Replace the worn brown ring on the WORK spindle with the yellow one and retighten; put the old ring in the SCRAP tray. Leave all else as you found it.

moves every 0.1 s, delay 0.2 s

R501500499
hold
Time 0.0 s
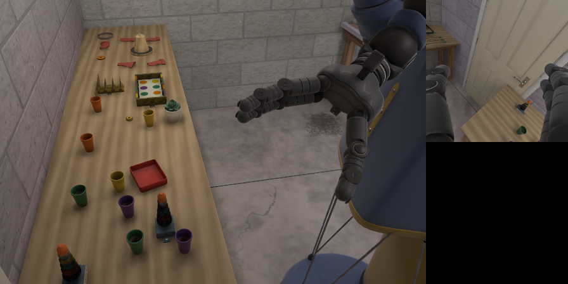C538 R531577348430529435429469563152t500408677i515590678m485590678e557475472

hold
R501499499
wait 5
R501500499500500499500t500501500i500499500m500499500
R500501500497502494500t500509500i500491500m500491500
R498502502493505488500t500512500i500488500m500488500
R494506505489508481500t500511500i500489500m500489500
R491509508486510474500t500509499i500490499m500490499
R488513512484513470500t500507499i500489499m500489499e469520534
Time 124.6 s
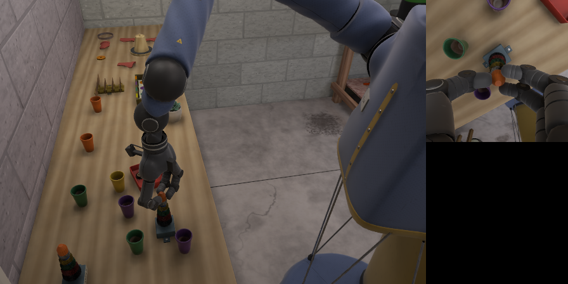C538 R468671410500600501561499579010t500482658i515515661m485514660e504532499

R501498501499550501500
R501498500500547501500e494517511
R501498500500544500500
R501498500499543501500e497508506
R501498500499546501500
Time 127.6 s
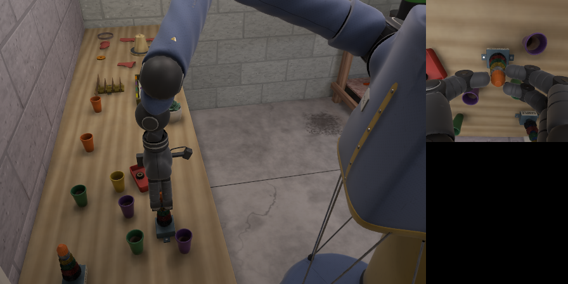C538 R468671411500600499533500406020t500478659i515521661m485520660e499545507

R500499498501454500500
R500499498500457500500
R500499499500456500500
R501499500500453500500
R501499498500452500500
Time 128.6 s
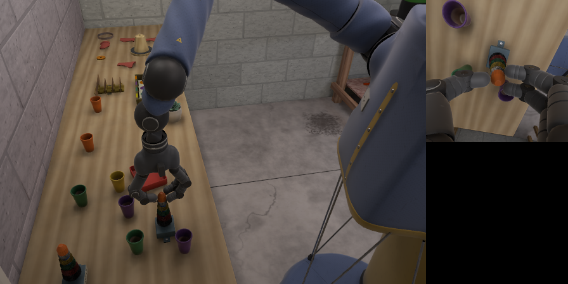C538 R468671410500600500584500554020t500478659i515520660m485520660e505529498

R501499499501450500500
R501499499500449500500e509484485
R501499499500448500500
R502498499500449500500
R502499499500450499500e510485483
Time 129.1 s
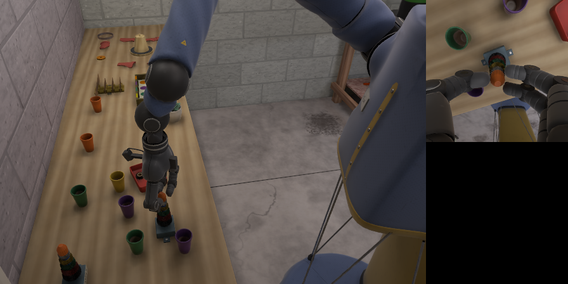C538 R468671410500600500503500600020t500478659i515520660m485520660e511519489

R501499500500450499500
R501498500500449500500
R502499500500448500500
R501499500500449500500e511487478
R501499500500450500500
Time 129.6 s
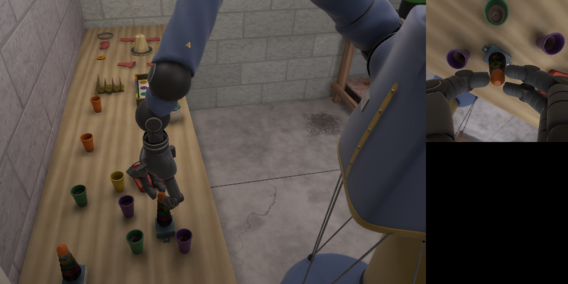C538 R469671410500600500419500558020t500478659i515520660m485520660e517510479

R500498499500457500500t500505500i500495500m500495500
R501499499500473500500e498502499
R501499500500487500500m500495500e492508510
R500499501500495500500t500498500i500495500m500498500
R500499500t500504497i500496498m500496498
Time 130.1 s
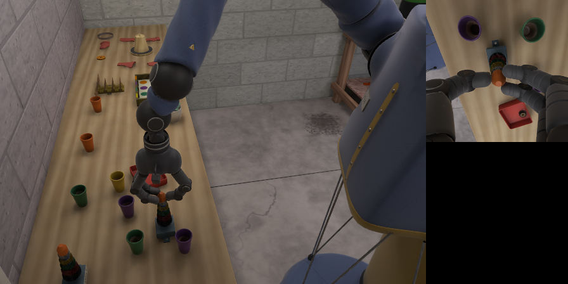C538 R469671410500600500400500498013t500481659i515517660m485517660e520507474

Rt500512493i500491495m500492495
Rt500518489i500488492m500487492
R501499500500510500500t500514492i500490494m500490495
R500499499500528500500t500513494
R500499499500542500500t500513493i500489494m500489495
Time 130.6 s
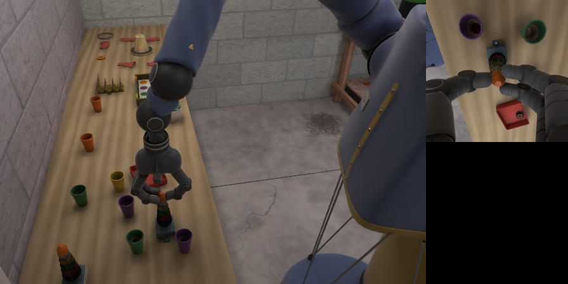C538 R469671410500600500400500502010t500482658i515515660m485515659e520507475

R500499499500547500500t500515491i500487493m500488494
R500499499500547500500t500517490i500486492m500487493
R500498499499548500500e488517519
R500498500499548500500
R500498500499547500500
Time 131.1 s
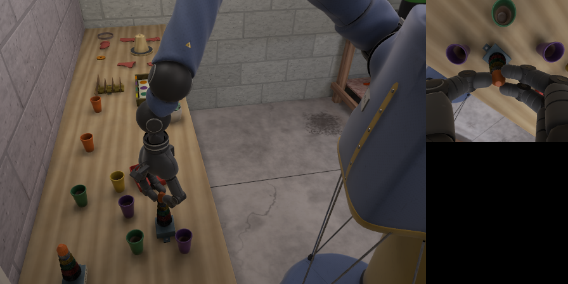C538 R468672410499600500436499577010t500482658i515515660m485515659e514515484

R500498500499547500500
R500498500499547500500e489519516
R500498500499547500500
R500498500500547500500
R500498500500547500500
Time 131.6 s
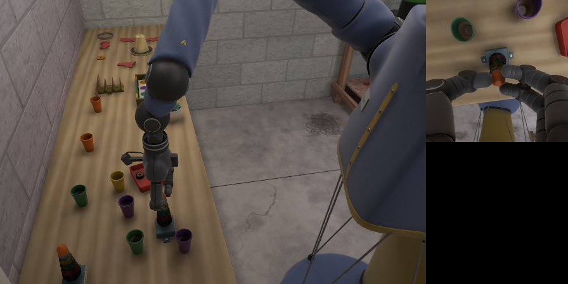C538 R468672410500600500520500598010t500482658i515515660m485515660e508524493

R501498500499547501500e491519515
R501498500499543501500
R501498500499537500500
R501498500499531500500e495512509
R501498500500529501500
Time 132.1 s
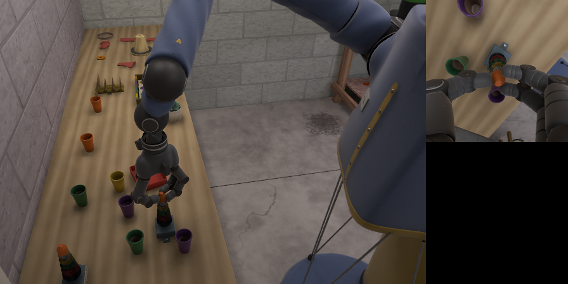C538 R468672410501600500586499552010t500482658i515515660m485515660e503534500

R501498500500529501500
R501498500500528501500
R501498500500528501500
R502498500500529501500
R502498500500529501500e497510506
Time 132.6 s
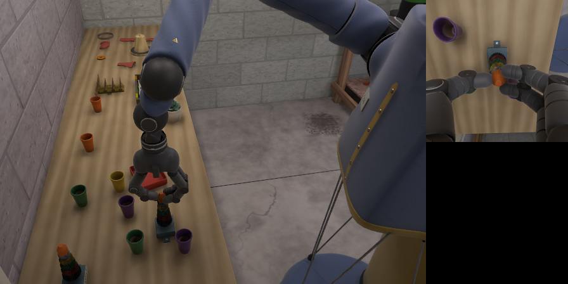C538 R468672410501600500600499499010t500482658i515515660m485515660e501539503

R502498500500528501500
R502498500500528501500
R502498500500529501500
R502498500500529501500e497510504
R502498499500529501500
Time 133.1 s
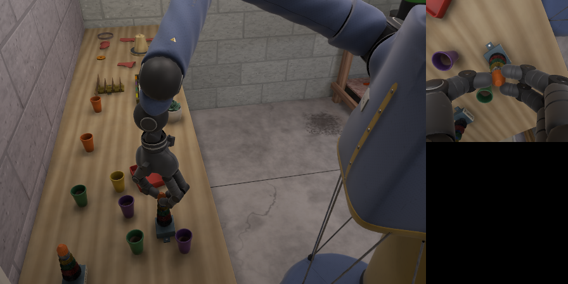C538 R468672411501600500585499447010t500483658i515515660m485515660e499545507

R502498499500529501500
R502498499500529500500
R502498499501528500500e498505501
R502498499501528501500e502491494
R502498499501529501500t500516491i500485491e502491495
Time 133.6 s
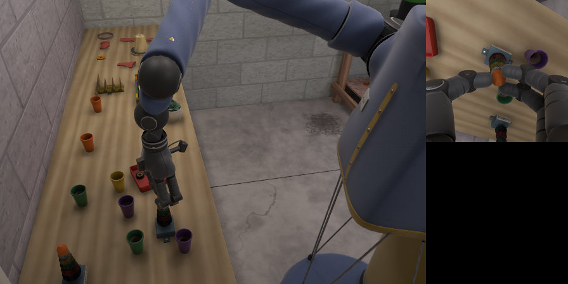C538 R468672411501600499544499410010t500483658i515515660m485515660e498550509

R502498499501529500500
R502498499500528500500
R502498499500528501500e498507501
R502498499501529500500e502492494
R501498498501529500500e502491493
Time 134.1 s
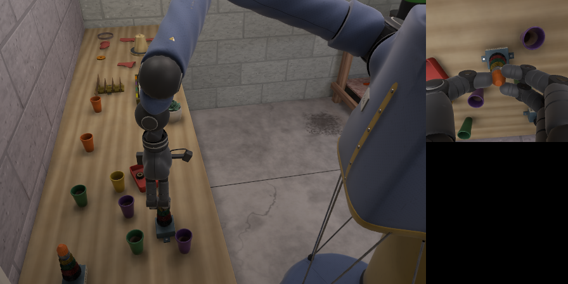C538 R468672411500600499491499400010t500483658i515515660m485515660e498550510

R501498498501529500500
R501498499500528500500
R501498499500529500500e498506500
R501498499501529500500e502491494
R501498498501529500500e502491494
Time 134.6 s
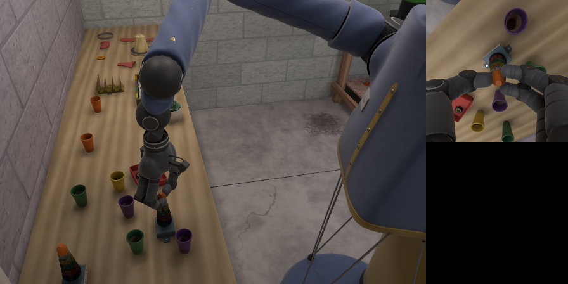C538 R468672411500600499440499420010t500483658i515515660m485515660e498550509

R501498498501529500500
R501498499500525500500t500509495i500491495m500492496
R501498499500517500500t500501500i500499500m500499500
R500498499501501499500t500499500i500501500m500501500
R500498499501476499500t500497500i500503500m500503500e502491493
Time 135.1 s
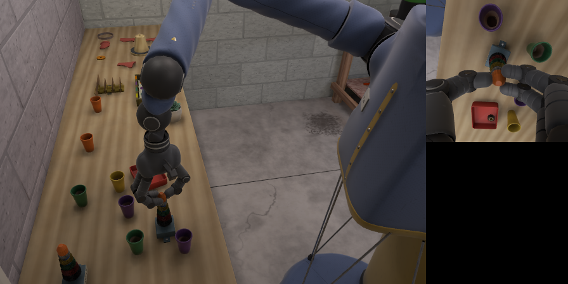C538 R469672411499600499410499457010t500482659i515516660m485515660e498550509

R500499499501459500500t500497499i500504499m500504499
R500499499500454500500t500497499m500504500e504485493
R500499499500453500500i500502500
R501499500500453500500t500499500i500502500e505485493
R501499500500453500500i500501500
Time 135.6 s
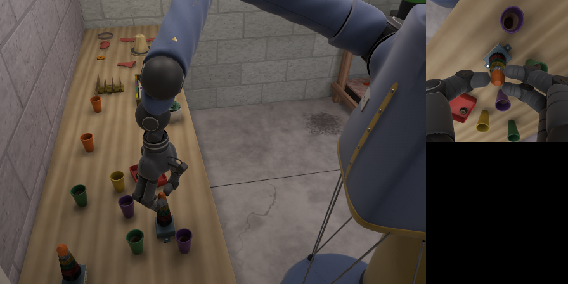C538 R468672411500600500458500409019t500478658i515520660m485520660e500543506

R500499499500452500500e506484491
R500499499501452500500t500501500
R501499498501453500500
R500499498500453500500e506486490
R500499500500452499500
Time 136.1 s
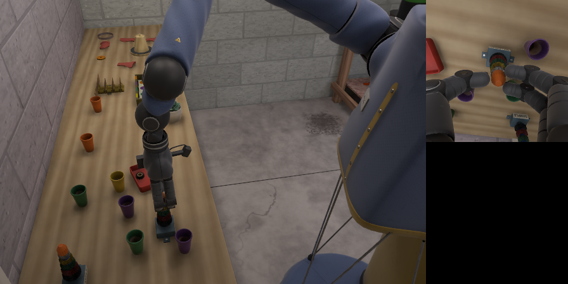C538 R468672411500600500546500411019t500478658i515520660m485520660e503534500

R500498499500452500500e507484488
R501499498500453500500
R501499498500460500500t500505500i500495500m500495500
R501499499500474500500e504492492
R500498500500487500500t500499500i500495500m500495500
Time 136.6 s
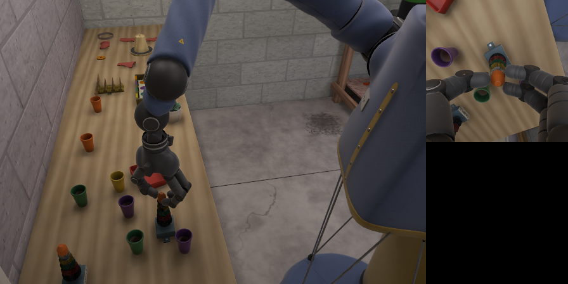C538 R468672410500600500597500478018t500479659i515520660m485520660e507525494

R501499498500495500500t500498500i500495500m500499500
Ri500495500m500500499
R501499499i500500499m500499499
Rt500506497i500497498m500495498
R500499499500506500500t500512494i500493496m500490496
